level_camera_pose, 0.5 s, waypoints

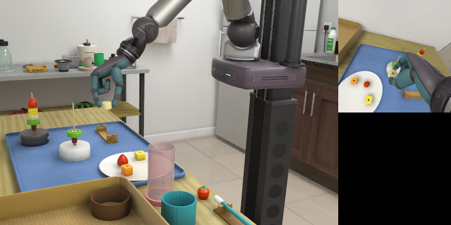R -164 262 1033, 6 94 -34, -99 0 -17, 12, tips 15 27 124, 15 65 126, 6 43 67, -10 42 60, -21 41 54. Camera 420, 1 27 96, 100 -3 0
R459566508506594466401500483012t500500500i500500500m500500500r500500500l500500500

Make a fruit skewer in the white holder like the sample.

R445557513505594466401500484000t501504499i500494499m500500501
